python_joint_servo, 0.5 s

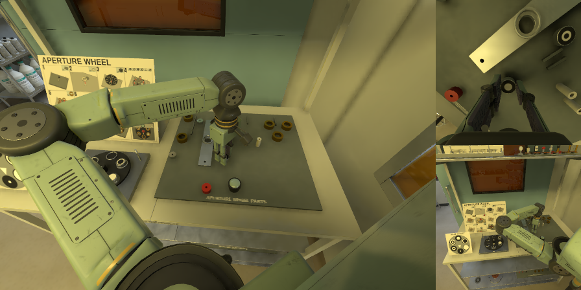R joints -26 105 84 122 74 87 63, 548 -240 843, 0 0 -100, 35 -94 0, 28. Torso joints 582. Base. Camera 226 -38 1310, 59 -32 -74, -48 -88 0
arm.servo_j([-0.456, 1.829, 1.463, 2.126, 1.294, 1.524, 1.107])
arm.gripper.move(0.028)
torso.move(0.582)
base.move(0.000, 0.000, 0.000)

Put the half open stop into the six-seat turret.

arm.servo_j([-0.612, 1.857, 1.331, 2.084, 1.204, 1.630, 1.272])
arm.gripper.move(0.019)
